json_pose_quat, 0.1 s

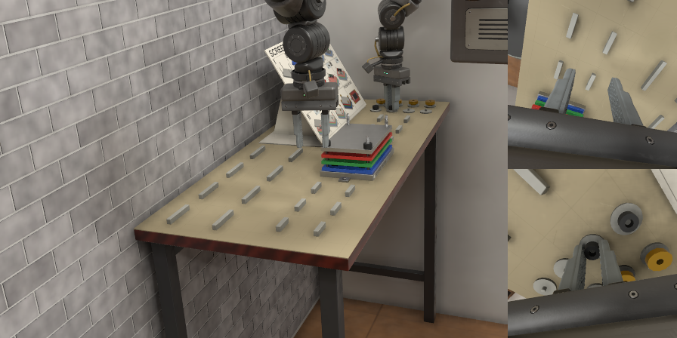R 543 -481 19, 0 0 -100, 94 -34 0, 18. L 400 235 142, 0 0 -100, 94 35 0, 44. Base. Camera -280 1343 569, 57 -75 -35, -81 -58 -9
{"right": {"position": [0.543, -0.481, 0.019], "rotation": [0.000, 0.819, 0.574, 0.000], "gripper": 0.018}, "left": {"position": [0.400, 0.235, 0.142], "rotation": [0.000, 0.571, 0.821, -0.001], "gripper": 0.044}, "base": [0.000, 0.000, 0.000]}

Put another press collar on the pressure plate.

{"right": {"position": [0.543, -0.480, 0.025], "rotation": [0.001, 0.819, 0.574, 0.000], "gripper": 0.015}}
